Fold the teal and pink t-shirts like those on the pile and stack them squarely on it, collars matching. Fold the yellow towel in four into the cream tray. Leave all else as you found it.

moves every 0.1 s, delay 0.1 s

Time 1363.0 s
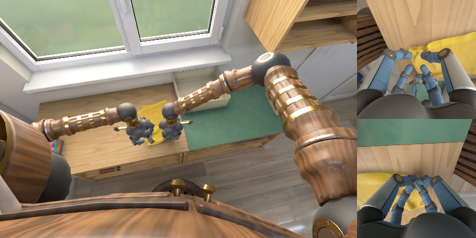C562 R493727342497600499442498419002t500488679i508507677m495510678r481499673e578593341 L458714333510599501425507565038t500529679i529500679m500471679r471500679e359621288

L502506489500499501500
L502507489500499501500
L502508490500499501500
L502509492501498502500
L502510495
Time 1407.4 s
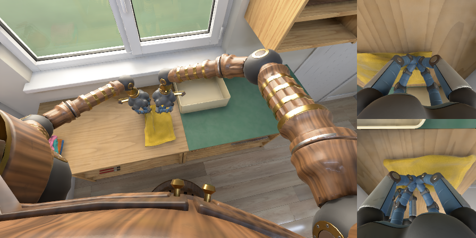C562 R478716383484599495446487417009t500485677i512499676m500513676r488499676e568595340 L451727387521598503421515559002t500510678i510500678m503489676r489502676e375630304

R489520519501500504500t500498500i503500501m500503501r497500501
R492521514501501503500t500507497i491500495m500491495r509500495e476521492
R497519509t500514492i480500488m500480488r520500488 Le503499505
R501514505t500519489i473501482m501473482r527501482
R502508501t500513492i481500487m500481487r519501487
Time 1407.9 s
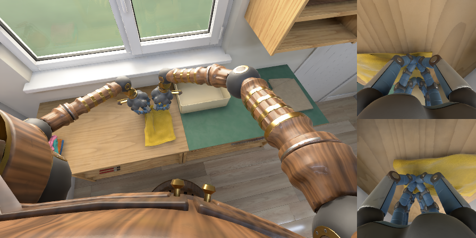C562 R474726391479598495446484417005t500487675i509499674m500511674r490499674e559604337 L451728387524597504421517559002t500510678i510500678m503489676r489502676e375631303

R501502499t500507497i489500494m500489494r510501494
Rt500512493i482501488m500482488r518501488
Rt500509495i487501492m500486492r513501492
R501499499t500507495i489501493m500488493r511501493
R503500500501500498500t500506496i490501494m500489494r510501494
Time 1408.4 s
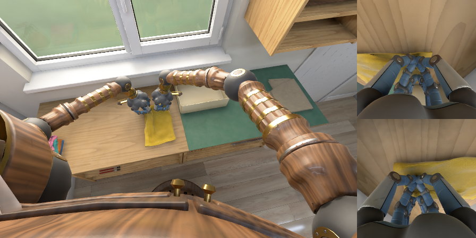C562 R474728392478598495446484417004t500488676i509499674m500511675r491499674e558606336 L451728387524597504421517559002t500510678i510500678m503489676r489502676e375630303

R506500501501500496500t500505497i491501495m500490495r509501495
R507499501501500495500
R507499501501500494500i491500495r509501495
R507500502501500494500i492500496m500491495r508501496
R507500501502500495500t500504498i493501496m500492495r507501496
